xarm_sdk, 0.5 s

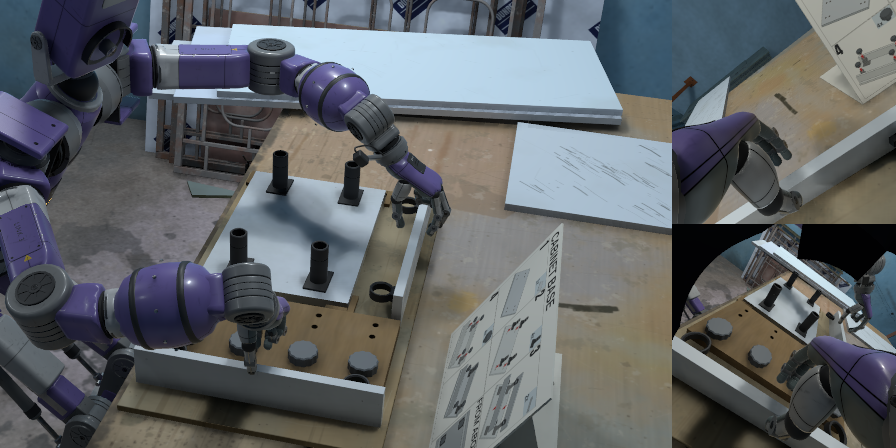R 524 -317 892, 0 0 -100, 0 100 0, 43, tips 15 17 124, 24 75 125, 6 76 125, -10 40 66. L 707 124 883, 0 0 -100, -100 1 0, 42, tips 15 -18 124, 24 -74 126, 6 -75 126, -10 -41 66. Base. Camera 854 -1510 1941, -15 82 -55, 98 21 5
right.set_servo_cartesian([524.3, -316.7, 891.6, 179.7, -0.1, 179.7])
right.set_gripper_position(384)
right.move_thumb(15.2, 17.2, 124.4)
right.move_index(24.2, 75.1, 125.0)
right.move_middle(6.4, 76.0, 125.2)
right.move_ring(-9.9, 40.3, 66.0)
left.set_servo_cartesian([706.6, 124.0, 883.3, -180.0, 0.2, -90.3])
left.set_gripper_position(369)
left.move_thumb(15.5, -18.1, 124.2)
left.move_index(24.2, -74.4, 126.0)
left.move_middle(6.4, -75.2, 125.5)
left.move_ring(-10.2, -40.5, 65.6)
base.move(0.0, 0.0, 0.0)

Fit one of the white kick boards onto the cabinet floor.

right.set_servo_cartesian([524.5, -316.6, 891.1, 179.7, -0.2, 179.7])
right.set_gripper_position(385)
right.move_thumb(15.1, 16.8, 124.4)
right.move_middle(6.9, 75.9, 125.1)
right.move_ring(-9.9, 40.3, 65.3)
left.set_servo_cartesian([707.3, 124.8, 839.0, -180.0, 0.3, -90.4])
left.set_gripper_position(194)
left.move_thumb(14.6, -27.1, 124.8)
left.move_index(23.2, -62.6, 126.0)
left.move_middle(6.4, -65.0, 125.5)
left.move_ring(-10.2, -40.6, 65.0)
base.move(-0.2, 0.0, 0.0)
